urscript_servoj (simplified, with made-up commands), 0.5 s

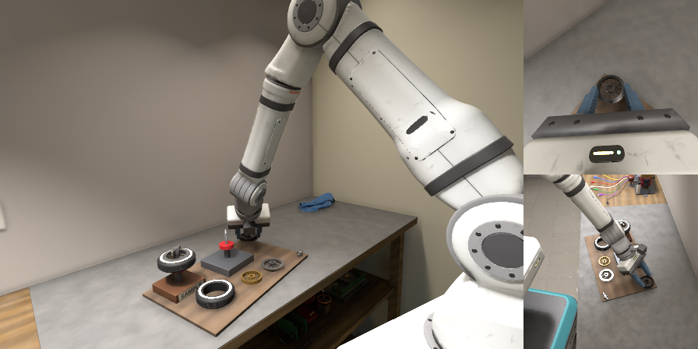R joints -19 35 118 -102 25 -44, 631 99 41, 60 -23 -77, -36 -93 0, 47. Torso joints 355. Camera -98 412 362, 88 -44 -18, -45 -89 -4
servoj([-0.3327, 0.6053, 2.0594, -1.7764, 0.4382, -0.7689])
rq_move(147)
set_torso([0.355])

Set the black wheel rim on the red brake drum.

servoj([-0.5174, 0.4218, 2.0680, -1.2282, 0.6079, -1.1015])
rq_move(156)
